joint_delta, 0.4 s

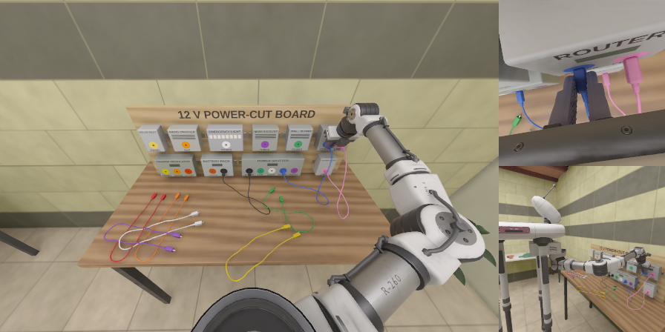R joints 66 94 -78 70 89 -71 1, 889 -313 1035, 52 4 -85, 7 -100 0, 13. Torso joints 638. Base. Camera 255 4 1438, 76 4 -65, 6 -100 0

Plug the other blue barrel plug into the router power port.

R504502495506503511501516 T502 B500500500
